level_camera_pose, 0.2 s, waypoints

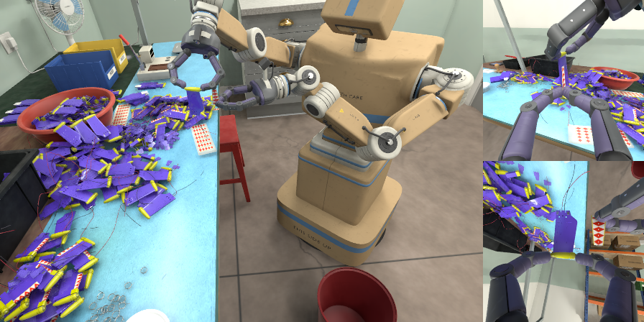R -135 285 617, -21 71 -67, 98 12 -18, 35, tips 0 -27 130, 0 25 130. L -77 335 645, -95 3 -32, -32 -10 94, 0, tips 0 5 145, 0 -6 146. Camera 1268, -4 64 77, 100 7 0
R466571404479571433598512482035t500500500i500500500 L481584411405503468468490594000t500500500i500500500

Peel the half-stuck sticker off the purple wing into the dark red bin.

R466571404479571433598512482020t500502500i500497499 L482584412405503468468490594000t500486492i500521488
